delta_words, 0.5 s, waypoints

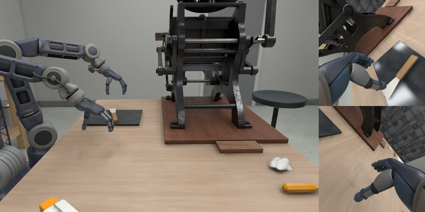R -223 308 711, 3 100 6, 100 -3 -3, 81, tips 13 -11 103, 18 89 104, 3 90 105, -10 89 102. L -216 258 1027, 0 100 0, -99 0 -14, 62, tips 12 -2 105, 18 -76 106, 3 -76 105, -10 -77 102. Camera 387, 0 31 95, 100 0 0

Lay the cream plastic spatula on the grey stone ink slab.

done
